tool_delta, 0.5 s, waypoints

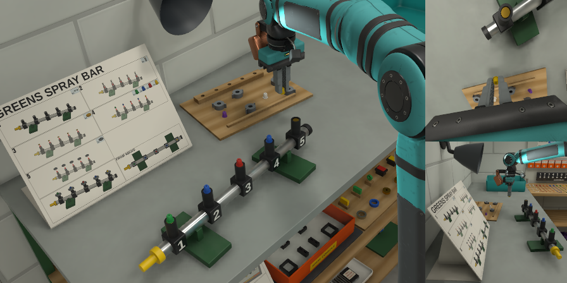R 115 650 1050, 0 100 1, -87 1 -49, 11. Base. Camera 782, -6 61 79, 99 10 0

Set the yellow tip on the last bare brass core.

R611541495500500500498 B500500500
